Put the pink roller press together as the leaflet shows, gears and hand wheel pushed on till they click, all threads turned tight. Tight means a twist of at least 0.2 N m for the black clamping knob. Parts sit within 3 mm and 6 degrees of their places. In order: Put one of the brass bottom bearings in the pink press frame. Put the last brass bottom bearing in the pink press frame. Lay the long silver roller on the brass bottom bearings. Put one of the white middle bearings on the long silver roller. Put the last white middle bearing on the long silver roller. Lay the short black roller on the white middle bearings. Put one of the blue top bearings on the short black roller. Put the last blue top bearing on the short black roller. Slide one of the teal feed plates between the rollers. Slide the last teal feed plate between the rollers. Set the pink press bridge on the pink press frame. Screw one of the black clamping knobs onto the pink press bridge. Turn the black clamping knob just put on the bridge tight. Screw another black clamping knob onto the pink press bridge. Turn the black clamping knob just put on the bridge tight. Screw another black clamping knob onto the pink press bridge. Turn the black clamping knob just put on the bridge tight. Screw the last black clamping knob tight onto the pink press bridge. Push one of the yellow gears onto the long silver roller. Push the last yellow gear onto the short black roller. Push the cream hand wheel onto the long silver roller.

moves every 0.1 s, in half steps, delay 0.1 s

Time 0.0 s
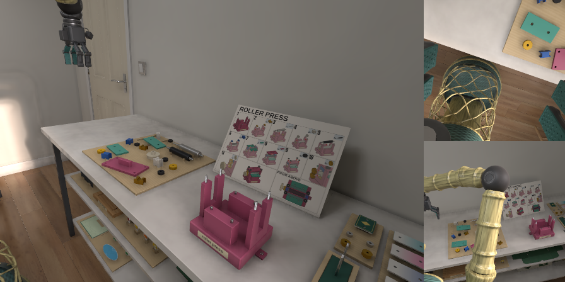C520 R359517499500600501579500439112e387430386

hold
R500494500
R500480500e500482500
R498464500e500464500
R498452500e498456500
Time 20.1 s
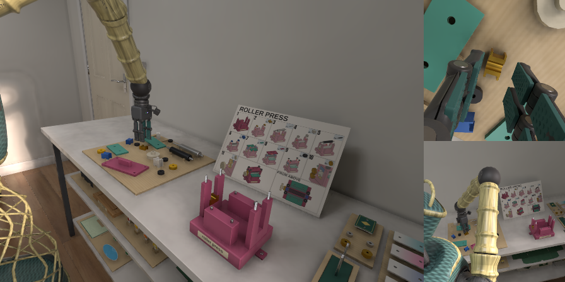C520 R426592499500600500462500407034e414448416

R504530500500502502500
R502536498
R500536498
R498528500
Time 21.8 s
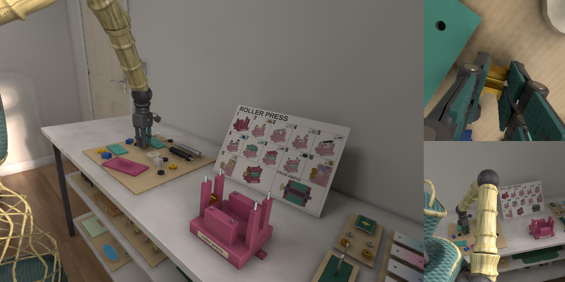C520 R426599499500600500461500408021e416453419

R548448443500486502500e523474421
R565462420500480500500e534484406
R574468408500476500500e539490394
R576470405500476500500e535494390
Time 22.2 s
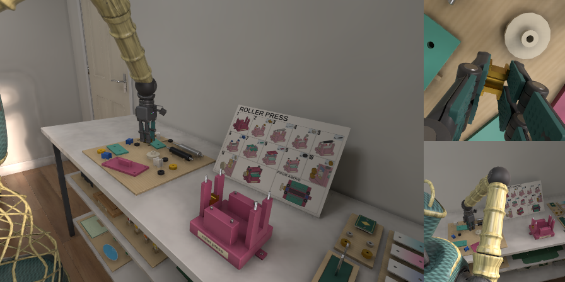C520 R436588487500600500471500404021e421447402

R576470403500476500500e529498390
R576470401498474500500e525502391
R578468403498476500500e521504391
R578470405500476500500e515508395
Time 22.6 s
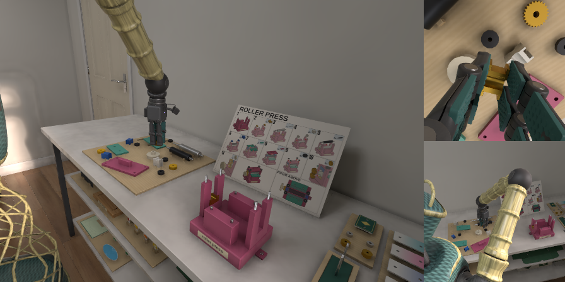C520 R455580462500600500493500400021e429447370

R578470405500474500500e510512396
R578470403498474500500e508514398
R576470403498476498500e504514404
R576470403500476498500e500516408
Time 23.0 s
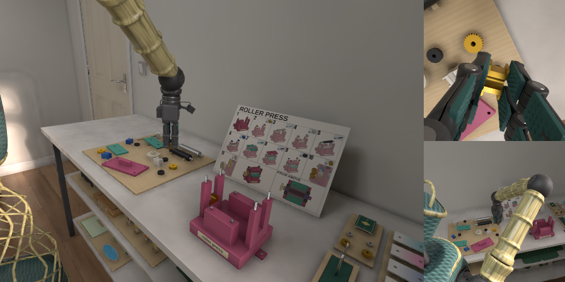C520 R471574443500600500510500401021e431450352

R578470405500476500500e497520414
R578470405498476500500e497522420
R578470405498474500500e495522426
R576470405500474498500e494524430
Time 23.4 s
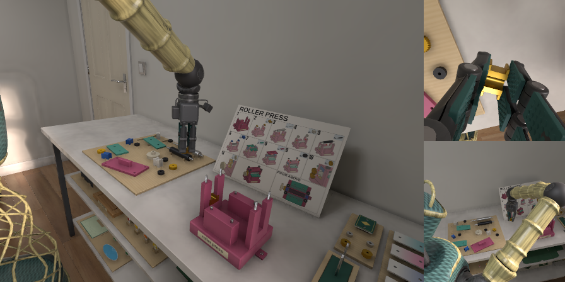C520 R490567419500600500531500405021e430455328

R576472403500476498500e494526436
R578472403498476500500e495526446
R578480405498474500500e499530454
R580486405500474498500e501532458
